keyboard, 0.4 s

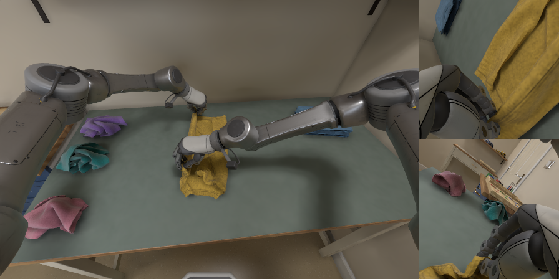R -86 492 350, -35 94 3, -93 -35 10, 0, tips 19 49 132, 27 61 136, 6 59 135, -11 54 132. L -67 507 674, -14 88 46, -99 -16 0, 0, tips 18 -47 133, 25 -63 136, 7 -60 135, -11 -55 132. Base. Head 0 46. Camera 1342, 0 72 69, 100 0 0

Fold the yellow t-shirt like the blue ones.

R> d28 f15 s2 i1 j5 L> d17 f13 s1 j5
